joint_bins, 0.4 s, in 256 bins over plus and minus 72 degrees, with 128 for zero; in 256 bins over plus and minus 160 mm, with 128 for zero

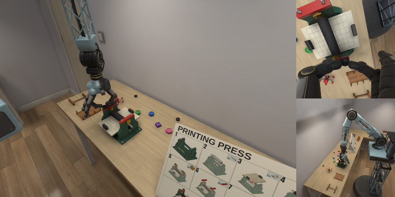R joints -8 48 2 127 -21 6 -120, 533 87 144, 0 -1 -100, -87 48 0, 16, tips 0 -22 158, 30 103 173, 0 17 160, -30 107 171. Torso joints 751. Base. Camera 148 -519 640, 66 50 -56, 58 -81 -3

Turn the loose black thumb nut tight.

124 128 123 128 171 128 164 2 128 128 128 128 124 129 128 128 128 128 125 129 128 128 128 128
